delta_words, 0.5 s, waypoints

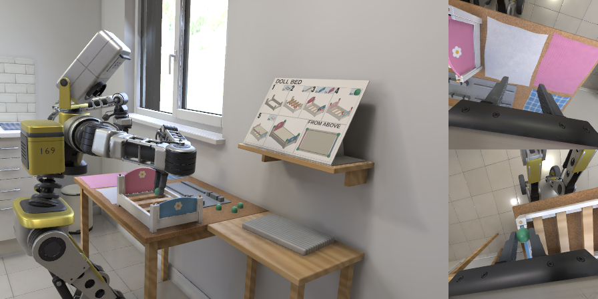R -216 393 1275, -13 99 -10, -61 0 80, 24. L -471 306 1746, 7 100 5, -61 0 80, 60. Base. Camera 547, 1 18 98, 100 -6 0

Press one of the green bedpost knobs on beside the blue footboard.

R left 13 down 22 near 14 tipaway 0 close 24 L right 0 B500500500
